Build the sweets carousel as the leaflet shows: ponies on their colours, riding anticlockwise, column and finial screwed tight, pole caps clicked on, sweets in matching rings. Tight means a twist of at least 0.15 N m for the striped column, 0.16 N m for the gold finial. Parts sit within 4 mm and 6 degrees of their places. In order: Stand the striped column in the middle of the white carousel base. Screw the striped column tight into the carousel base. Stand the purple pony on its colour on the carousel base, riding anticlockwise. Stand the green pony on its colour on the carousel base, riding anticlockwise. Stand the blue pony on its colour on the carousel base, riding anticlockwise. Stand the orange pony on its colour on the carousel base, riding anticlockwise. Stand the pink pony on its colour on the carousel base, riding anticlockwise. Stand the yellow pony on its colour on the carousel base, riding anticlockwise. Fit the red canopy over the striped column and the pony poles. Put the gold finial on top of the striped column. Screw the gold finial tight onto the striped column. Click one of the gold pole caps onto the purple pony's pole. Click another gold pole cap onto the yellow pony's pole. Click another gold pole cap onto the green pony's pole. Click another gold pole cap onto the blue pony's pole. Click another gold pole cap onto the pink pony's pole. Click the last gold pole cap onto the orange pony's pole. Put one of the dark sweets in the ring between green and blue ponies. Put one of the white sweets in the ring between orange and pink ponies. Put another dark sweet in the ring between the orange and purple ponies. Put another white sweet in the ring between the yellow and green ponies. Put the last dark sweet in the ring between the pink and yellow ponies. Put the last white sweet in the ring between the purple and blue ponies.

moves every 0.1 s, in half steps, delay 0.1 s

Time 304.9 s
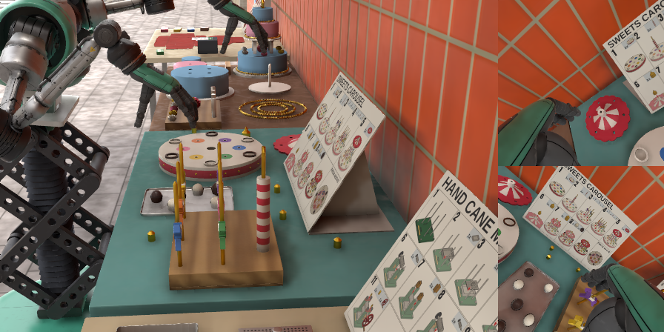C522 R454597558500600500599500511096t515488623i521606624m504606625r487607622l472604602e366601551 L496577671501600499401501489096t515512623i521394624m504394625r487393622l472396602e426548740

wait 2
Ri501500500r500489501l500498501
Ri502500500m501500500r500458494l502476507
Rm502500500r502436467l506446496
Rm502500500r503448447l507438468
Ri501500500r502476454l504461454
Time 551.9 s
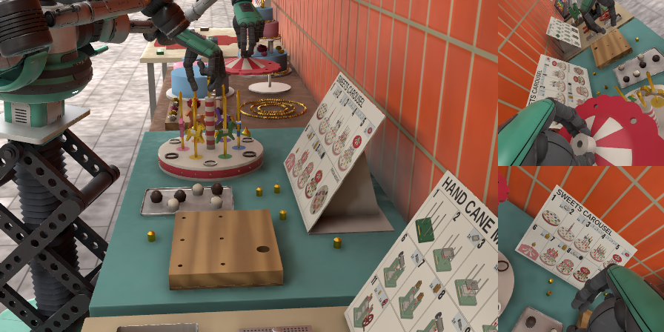C522 R475583586500600500600500500021t513520624i521555626m507557625r490540566l478539559e398539517 L495576665501600501468500595020t515472624i524438625m506436626r489457556l478458551e434571735

L422444434498526502500
L420448432500526502500e524482474
L426476438500526502500
L438520448500526502500
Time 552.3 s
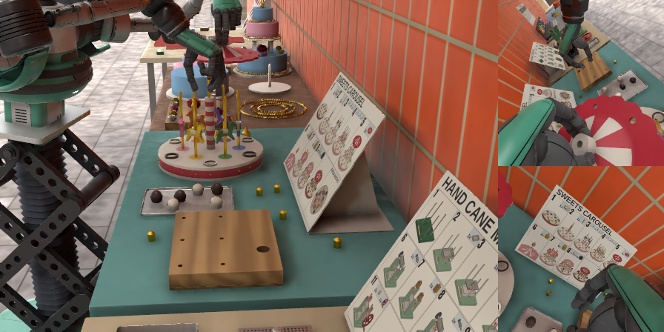C522 R475583586500600500600500500021t513520624i521555626m507557625r490540566l478539559e398539517 L479565652501600500486500599020t515472624i524438625m506436625r489457556l478458551e438568730

R500500500 L458550464500522502500
L480550482498514500500
L494532496498508500500
L498514500
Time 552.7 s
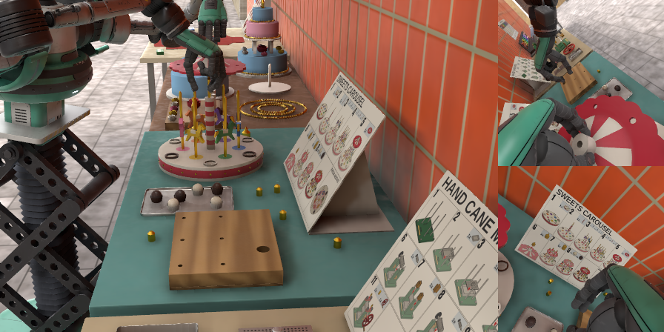C522 R476584586500600500600500500021t513520624i521555626m507557625r490540566l478539559e398539517 L472573646501600500499500600020t515472624i524438625m506436625r489457556l478458551e439571729

L498502500
hold
hold
hold
L502502502
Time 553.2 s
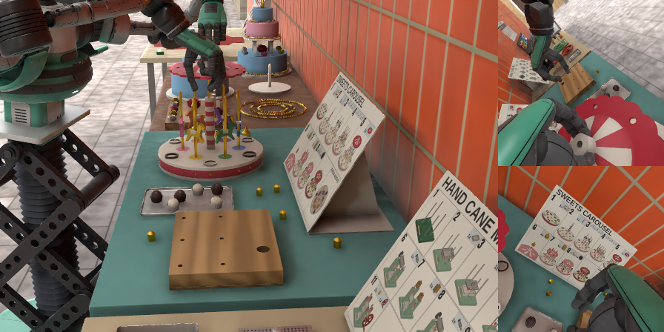C522 R476583586500600500600500500021t513520624i521555626m507557625r490540566l478539559e398539517 L472575646500600500500500600020t515472624i524438625m506436625r489457556l478458551e438572729

L502506502500498498500
L502510502498498496500
L502510502
L502510502498500498500
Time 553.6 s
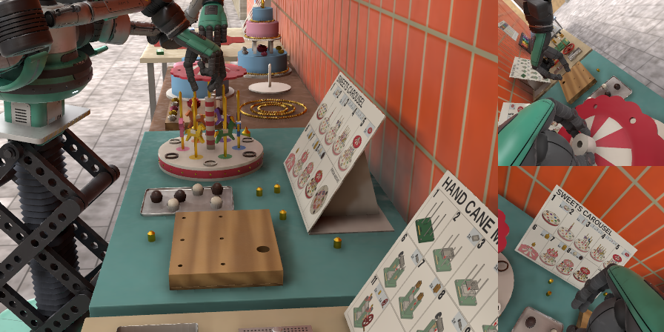C522 R476583586500600500600500500021t513520624i521555626m507557625r490540566l478539559e398539517 L473577646502600499499501600020t515472624i524438625m506436625r489457556l478458551e437573730

L502510500
L500510500
L498510500
L498498500
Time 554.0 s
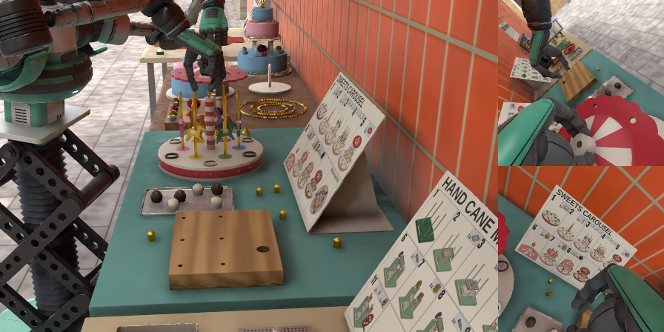C522 R476583586500600500600500500021t513520624i521555626m507557625r490540566l478539559e398539517 L473579646503600499499502600020t515472624i524438625m506436625r489457556l478458551e436574731

hold
Lt502474491m500514494
hold
hold
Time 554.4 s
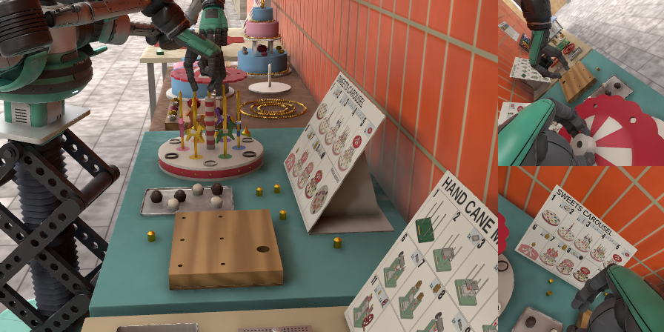C522 R476584586500600500600500500021t513520624i521555626m507557625r490540566l478539559e398539517 L473579646502600499499501600020t515472624i524438625m506436625r489457556l478458551e436574731

hold
L500496498
L500494498
L500492500
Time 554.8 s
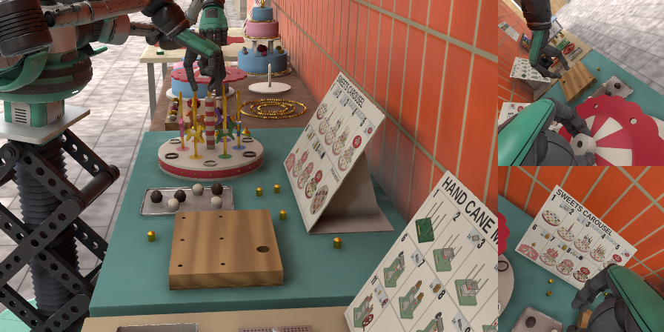C522 R475583586500600500600500500021t513520624i521555626m507557625r490540566l478539559e398539517 L473579646502600499499501600020t515472624i524438625m507436625r489457556l478458551e437574731

L500492500
hold
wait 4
L498498502
hold
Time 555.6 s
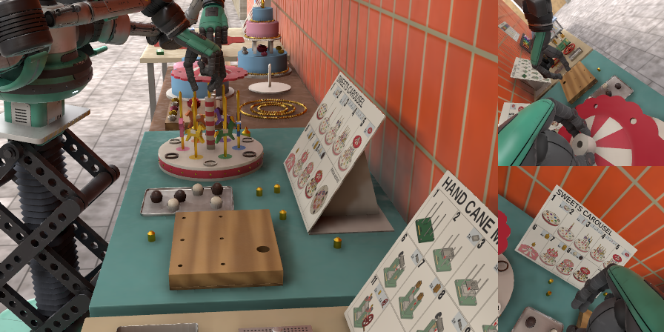C522 R476583586500600500600500500021t513520624i521555626m507557625r490540566l478539559e398539517 L473578646502600499499501600020t515472624i524438625m507436625r489457556l478458551e437574730

L498498502
hold
hold
hold
L498498500500498498500
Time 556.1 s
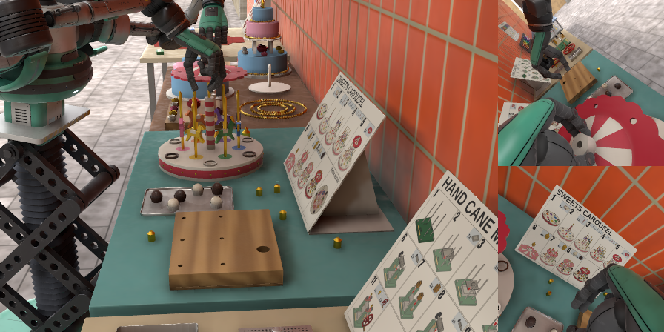C522 R476583586500600500600500500021t513520624i521555626m507557625r490540566l478539559e398539517 L473578646502600499499501600020t515472624i524438625m507436625r489457556l478458551e437574731

hold
L498500500502498498500
L500504500
L500508498
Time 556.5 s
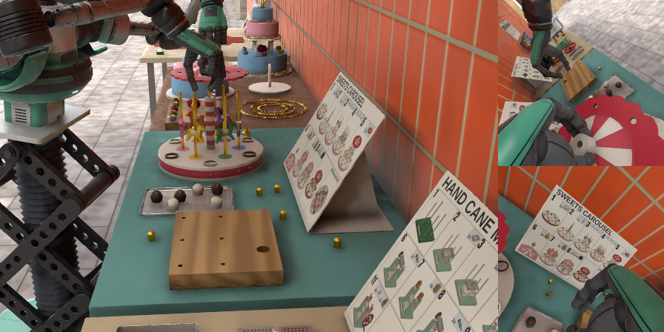C522 R476583586500600500600500500021t513520624i521555626m507557625r490540566l478539559e398539517 L473578646503600499498501600020t515472624i524438625m507436625r489457556l478458551e436574731

L500510500
L500498500
hold
hold
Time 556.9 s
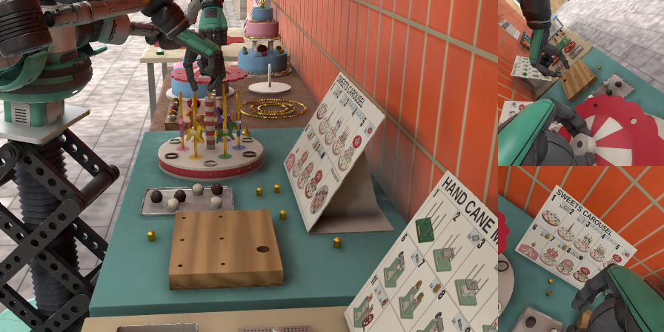C522 R475583586500600500600500500021t513520624i521555626m507557625r490540566l478539559e398539517 L473578646504600500498500600020t515472624i524438625m507436625r489457556l478458551e436574731

hold
L498498500
hold
hold
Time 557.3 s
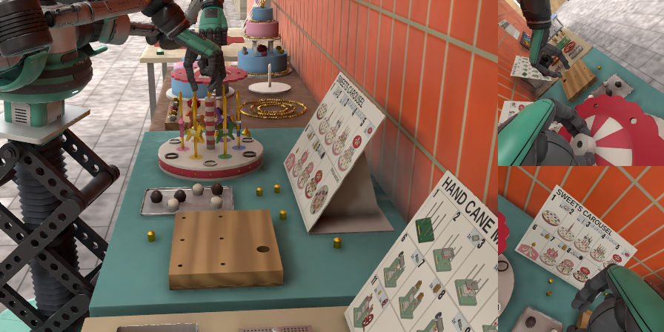C522 R476583586500600500600500500021t513520624i521555626m507557625r490540566l478539559e398539517 L473579646503600500498500600020t515472624i524438625m507436625r489457556l478458551e437574731

hold
L500496500
L498494500
L498492500
hold
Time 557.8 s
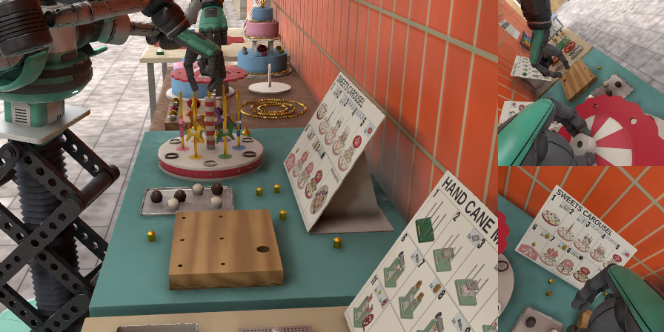C522 R476583586500600500600500500021t513520624i521555626m507557625r490540566l478539559e398539517 L473578646503600500498500600020t515472624i524438625m507436625r489457556l478458551e437574731

hold
hold
Lt503474491i498511497
L498498500500498498500
hold
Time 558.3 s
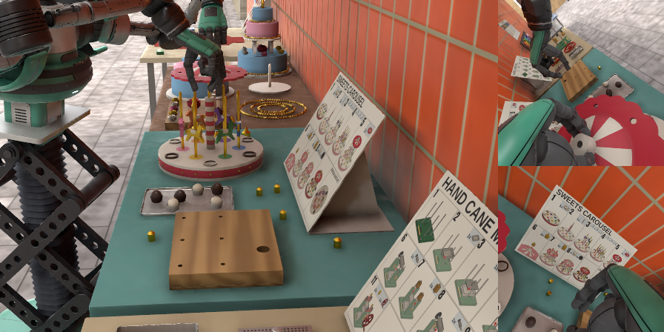C522 R476583586500600500600500500021t513520624i521555626m507557625r490540566l478539559e398539517 L473578646504600500498500600020t515472624i524438625m507436625r489457556l478458551e437573731

L496502500
L498506500t502476492i497510497
L498510500
L500510500t502477492m499513494
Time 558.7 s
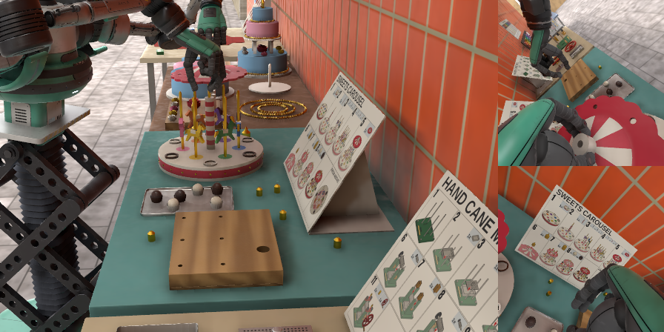C522 R475583586500600500600500500021t513520624i521555626m507557625r490540566l478539559e398539517 L473578646504600500497500600020t516472624i524438626m507436625r489457556l478458551e436574731

L500510500i498510497
L500510500t502478493m499512495
L500510500t502477493
L500510500
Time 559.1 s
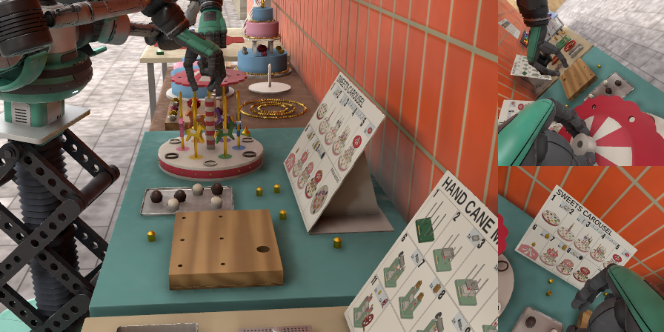C522 R476583586500600500600500500021t513520624i521555626m507557625r490540566l478539559e398539517 L473581646504600500497500600020t516472624i523437626m507436625r489457556l478458551e435575732

L500510500
L500498500
Lt501477493i499510497
L500498500
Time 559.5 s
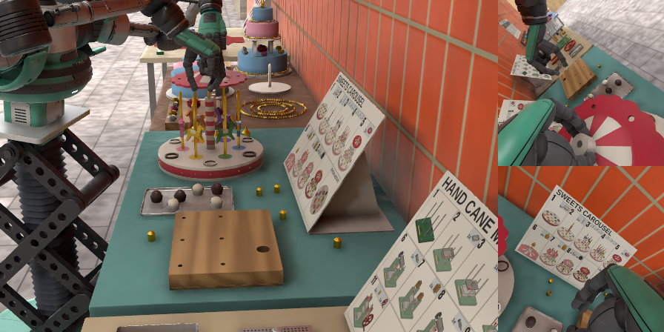C522 R475583586500600500600500500021t513520624i521555626m507557625r490540566l478539559e398539517 L473581646505600500497501600020t517472625i523437626m506436625r489457556l478458551e435575732

hold
hold
Lt500477492
L500496500t500479493
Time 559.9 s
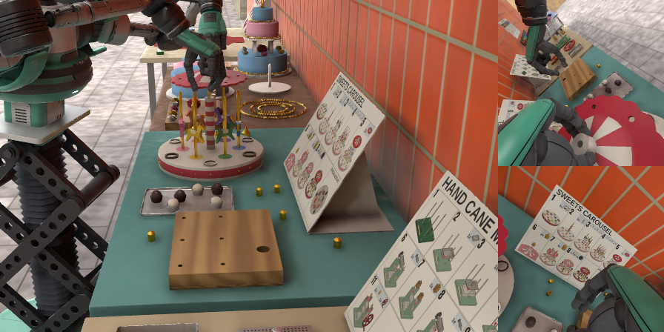C522 R476583586500600500600500500021t513520624i521555626m507557625r490540566l478539559e398539517 L473581646504600500497500600020t517472625i524437626m506436625r489457556l478458551e435575732

L500488500t499480493i498509497
L500480500m500512495
L500476500
L500480500t501478493
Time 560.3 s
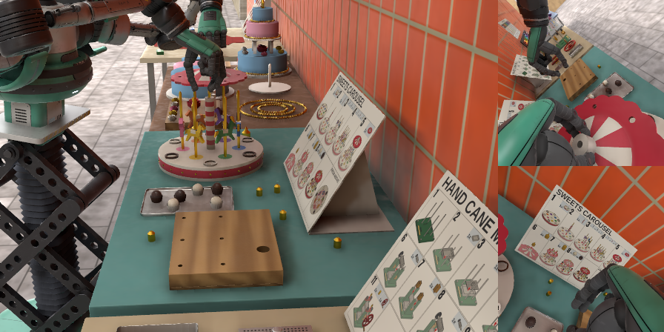C522 R476583586500600500600500500021t513520624i521555626m507557625r490540566l478539559e398539517 L473580646504600500497500600020t515472624i523438626m506436625r489457556l478458551e436574732

Lt501476492i499510497m499513494
L498494500
hold
hold
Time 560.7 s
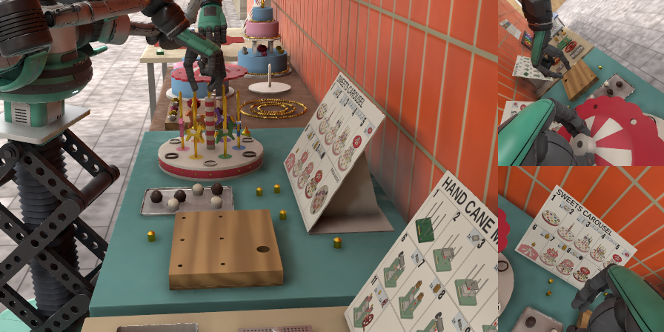C522 R476583586500600500600500500021t513520624i521555626m507557625r490540566l478539559e398539517 L473577646504600500497500600020t515472624i524438626m507436625r489457556l478458551e437574731

hold
L502500500498500502500
L504500500498500506500
L502504500
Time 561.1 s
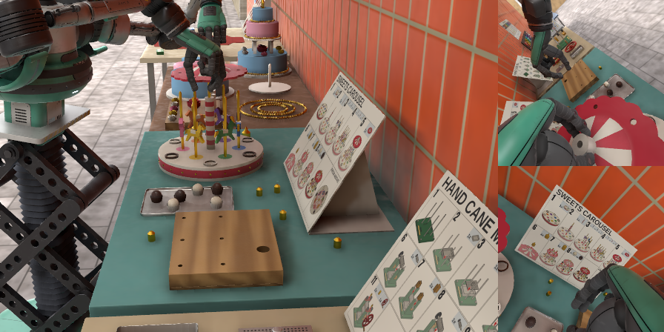C522 R475583586500600500600500500021t513520624i521555626m507557625r490540566l478539559e398539517 L473577646504600499497501600020t515472624i524438626m507436625r489457556l478458551e437574731

L500508500
L498510500
L498510500
L500498500
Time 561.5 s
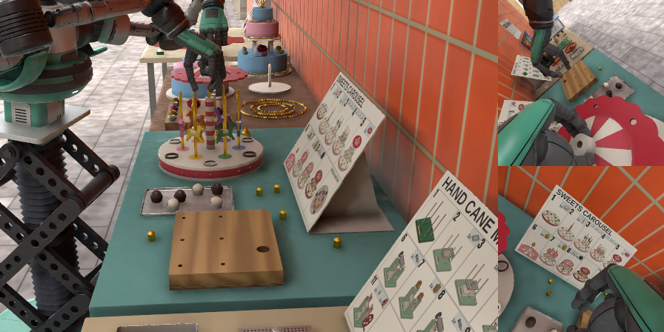C522 R476583586500600500600500500021t513520624i521555626m507557625r490540566l478539559e398539517 L473579646502600499497501600020t515472624i524438626m507436625r489457556l478458551e436574731

hold
hold
hold
hold
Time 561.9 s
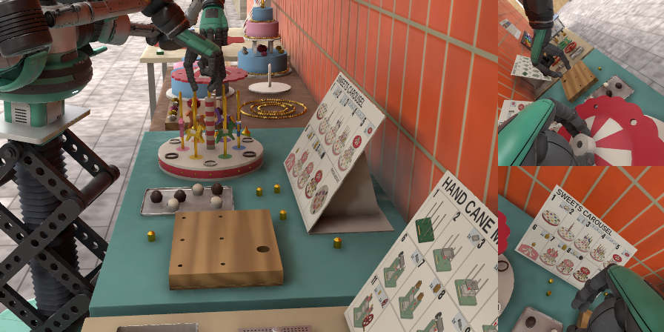C522 R476584586500600500600500500021t513520624i521555626m507557625r490540566l478539559e398539517 L473579646502600499497501600020t515472624i524438626m506436625r489457556l478458551e437574731

hold
hold
Lt503476492i498509497
L498500500
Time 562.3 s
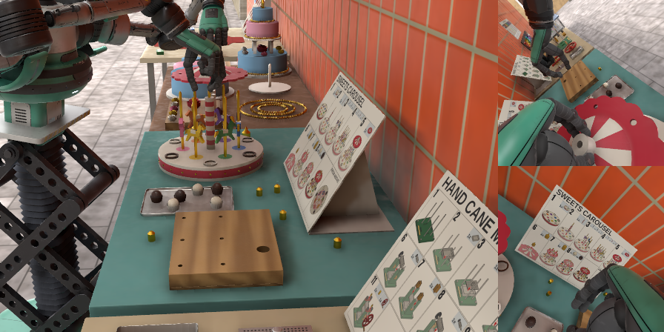C522 R475583586500600500600500500021t513520624i521555626m507557625r490540566l478539559e398539517 L473579646502600499497501600020t515472624i524438626m506436625r489457556l478458551e437574731

hold
hold
hold
hold
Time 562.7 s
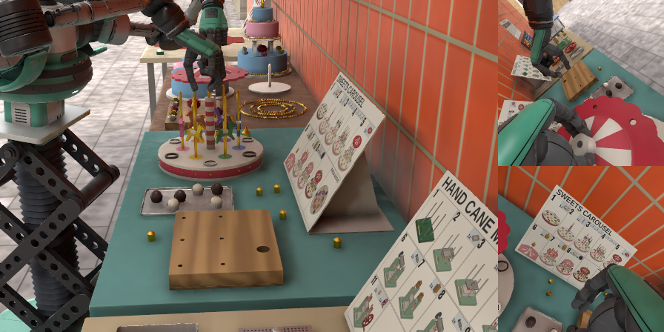C522 R475583586500600500600500500021t513520624i521555626m507557625r490540566l478539559e398539517 L473579646502600499497501600020t515472624i524438626m506436625r489457556l478458551e436574731

L500496502t503475491i498510497
hold
L502496498
L500496496
hold
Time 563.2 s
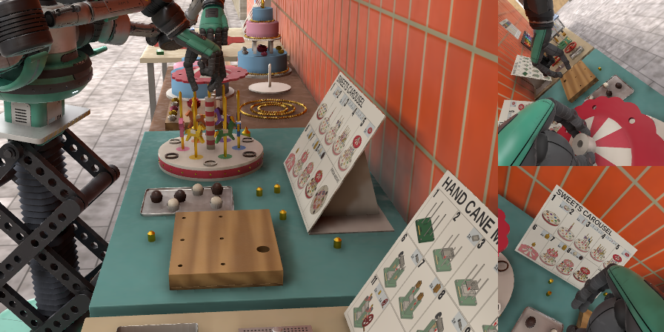C522 R476583586500600500600500500021t513520624i521555626m507557625r490540566l478539559e398539517 L473578646502600499497501600020t516471624i524438626m506436625r489457556l478458551e437574731

Lt501476492
L498500500
hold
L500502500t501477492m500512495
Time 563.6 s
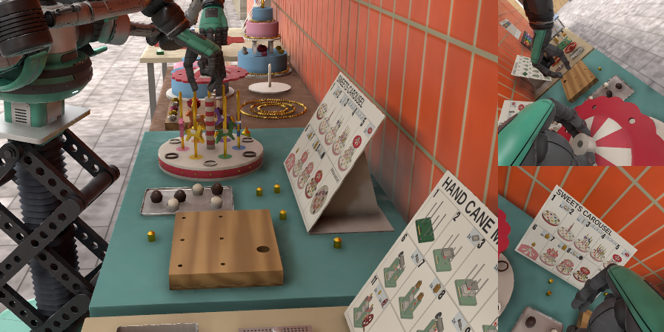C522 R476583586500600500600500500021t513520624i521555626m507557625r490540566l478539559e398539517 L473578646502600499497501600020t516472624i524438626m506436625r489457556l478458551e437574730

hold
L500502500t500478493i498510497
hold
L498500500
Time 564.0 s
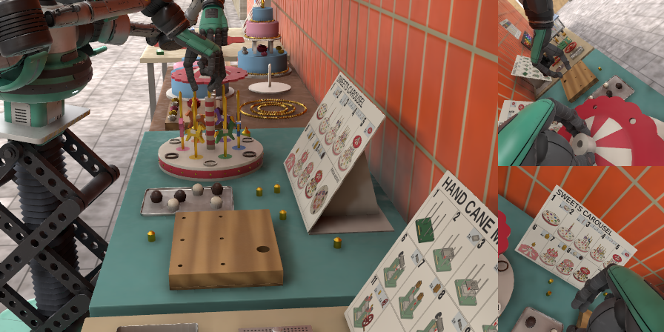C522 R475583586500600500600500500021t513520624i521555626m507557625r490540566l478539559e398539517 L473579646502600499497501600020t516472624i524438626m507436625r489457556l478458551e437574731

L496498502
L496498502t501479493i498509497
L498496502m499511495
L500494504
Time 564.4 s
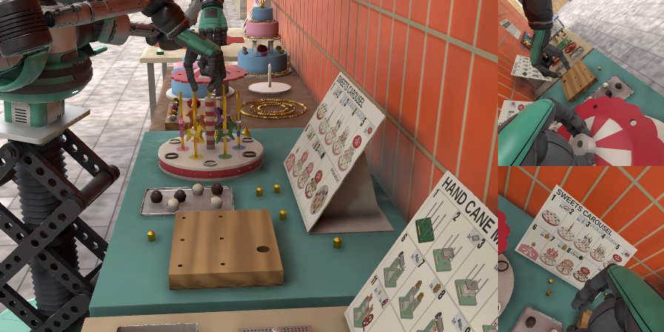C522 R476584586500600500600500500021t513520624i521555626m507557625r490540566l478539559e398539517 L473578646502600499497501600020t515472624i524438626m507436625r489457556l478458551e436574731

L500496504t502477492m499512495
L500500502t502476492i499510497m499513495
hold
L500502498
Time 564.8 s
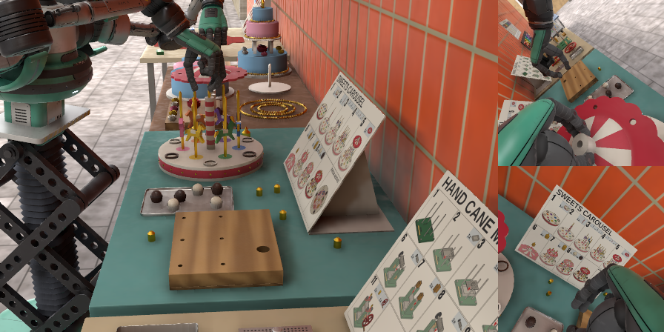C522 R476583586500600500600500500021t513520624i521555626m507557625r490540566l478539559e398539517 L473578646502600499497501600020t515472624i524438626m507435625r489457556l478458551e436574731

Lt502477492
L498502500
L498502500
L500500498
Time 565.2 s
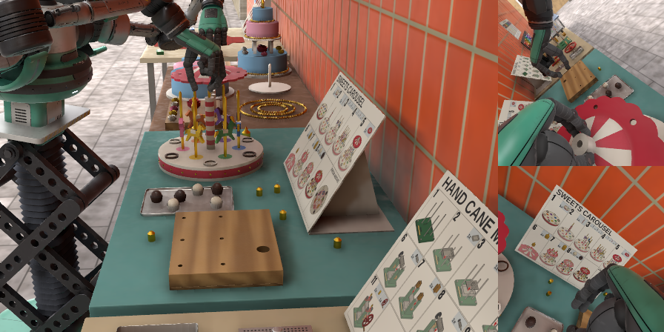C522 R475583586500600500600500500021t513520624i521555626m507557625r490540566l478539559e398539517 L473579646502600499497501600020t515472624i524438626m507435625r489457556l478458551e436574731

L504498500
hold
L502496500
L502494498
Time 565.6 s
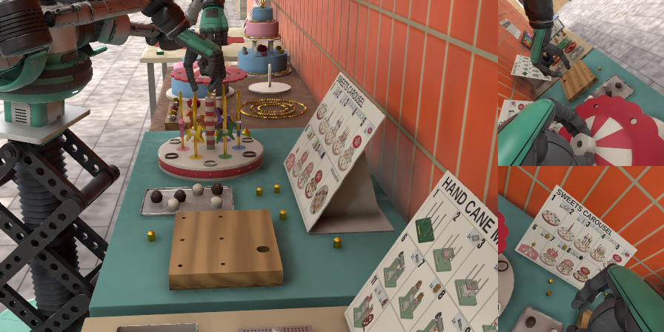C522 R476583586500600500600500500021t513520624i521555626m507557625r490540566l478539559e398539517 L473579646502600499497501600020t515471624i524438626m507435626r489457556l478458551e436574731

Lt502478493
L500494498
hold
hold
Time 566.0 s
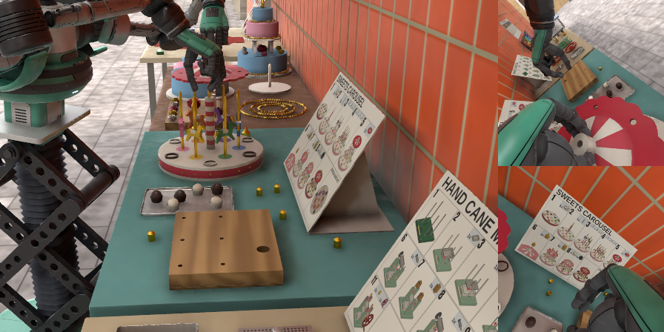C522 R476583586500600500600500500021t513520624i521555626m507557625r490540566l478539559e398539517 L473578646502600499497501600020t515472624i524438626m507435626r489457556l478458551e437574730

L498500500
hold
L500502500
Lt502479493i498509497m499512495
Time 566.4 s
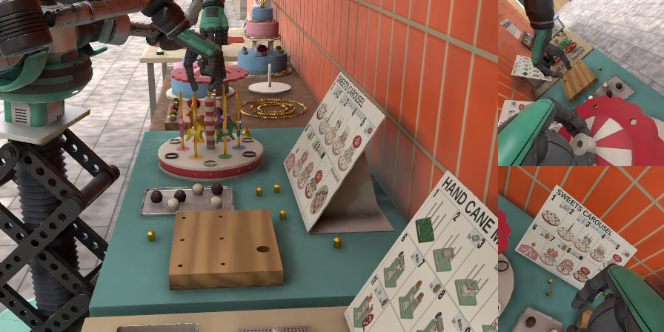C522 R476583586500600500600500500021t513520624i521555626m507557625r490540566l478539559e398539517 L473578646502600499497501600020t515472624i524438626m507435626r489457556l478458551e437574730

L500502500
hold
L498502500t502478493i498510497m500513495
Lt502477492m500513494
hold
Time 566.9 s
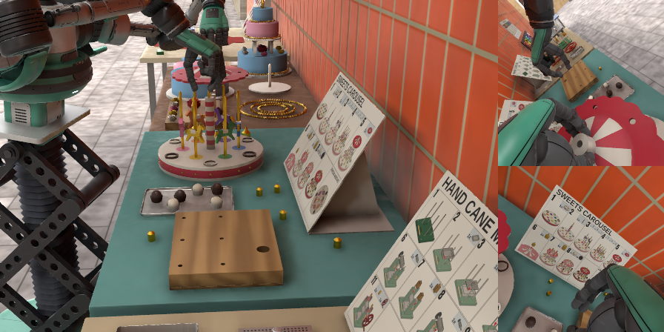C522 R476583586500600500600500500021t513520624i521555626m507557625r490540566l478539559e398539517 L473578646502600499497501600020t515472624i524438626m506435626r489457556l478458551e437574730

L500498498
L498496498m499513495
hold
L496494498
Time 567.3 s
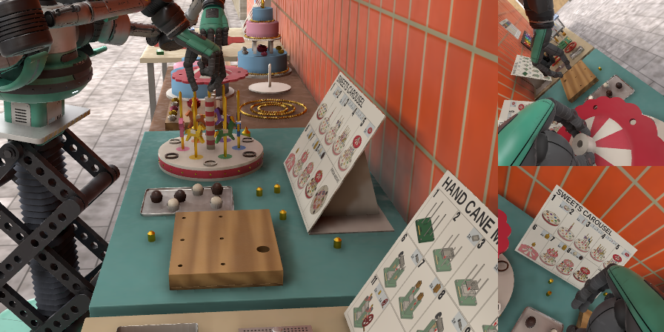C522 R476583586500600500600500500021t513520624i521555626m507557625r490540566l478539559e398539517 L473578646502600499497501600020t516472624i524438626m507436625r489457556l478458551e437574730

hold
L498498498
hold
hold
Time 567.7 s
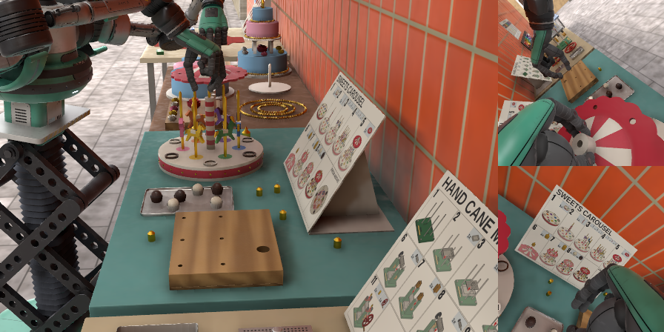C522 R476583586500600500600500500021t513520624i521555626m507557625r490540566l478539559e398539517 L473578645502600499497501600020t516471624i524438626m507435626r489457556l478458551e437574730

L498500500t502478493
L498502500
hold
L500502500
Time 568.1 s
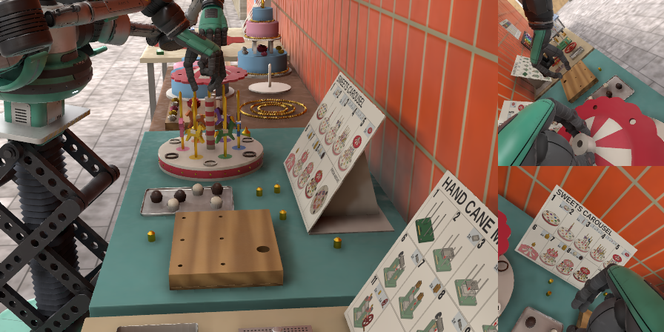C522 R475583586500600500600500500021t513520624i521555626m507557625r490540566l478539559e398539517 L473579645502600499497501600020t516471624i524438626m507435626r489457556l478458551e437575730

L500502502
L500500502
L498498502
L496496502
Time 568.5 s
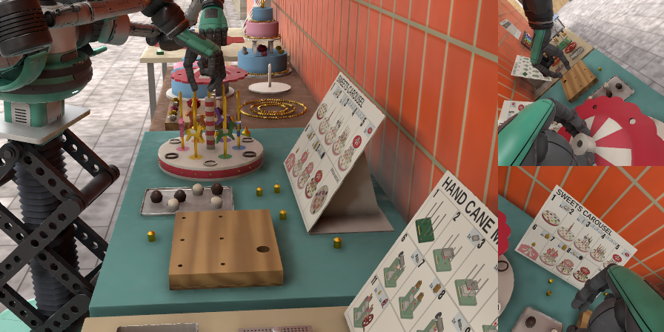C522 R475583586500600500600500500021t513520624i521555626m507557625r490540566l478539559e398539517 L473579645502600499497501600020t516471624i524438626m507435626r489457556l478458551e437575730

L496494504
hold
L498498500t501479493m500512495
L500502500
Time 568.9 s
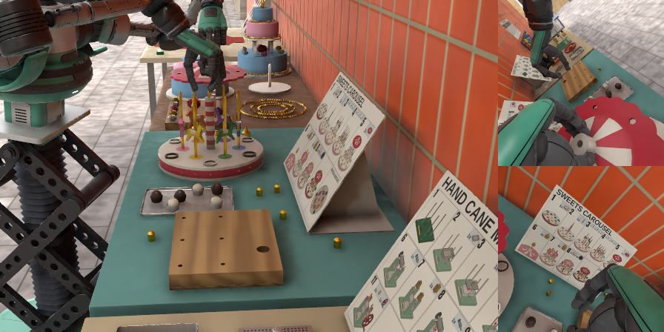C522 R476583586500600500600500500021t513520624i521555626m507557625r490540566l478539559e398539517 L472578646502600499497501600020t516472624i524438626m507435626r489457556l478458551e437574731

L500502500
L500502500
hold
hold
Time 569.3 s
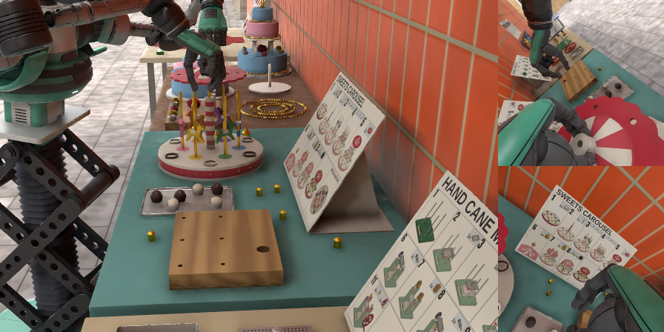C522 R476583586500600500600500500021t513520624i521555626m507557625r490540566l478539559e398539517 L472579646502600499497501600020t516472624i524438626m507435626r489457556l478458551e436575731

L500500500
L500502500
hold
L498502502
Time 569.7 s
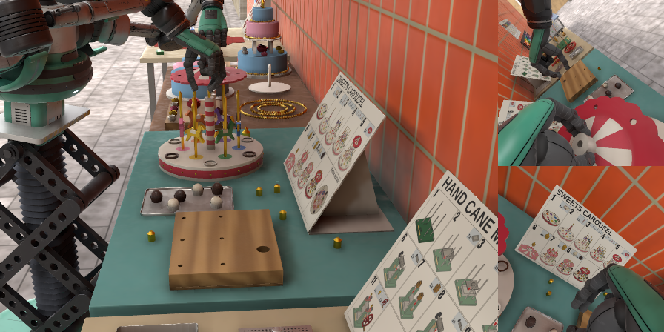C522 R476583586500600500600500500021t513520624i521555626m507557625r490540566l478539559e398539517 L472579646502600499497501600020t516472624i524438626m507435626r489457556l478458551e436575731

hold
L498502500
hold
L500502500
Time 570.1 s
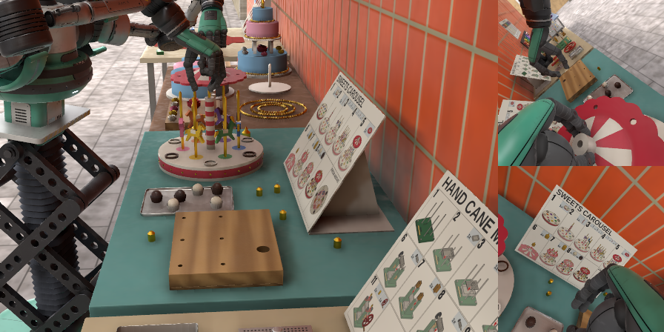C522 R476583586500600500600500500021t513520624i521555626m507557625r490540566l478539559e398539517 L472580646502600499497501600020t516472624i524438626m507435626r489457556l478458551e436575731

L500500500
L500500500
L498500500
L498502500
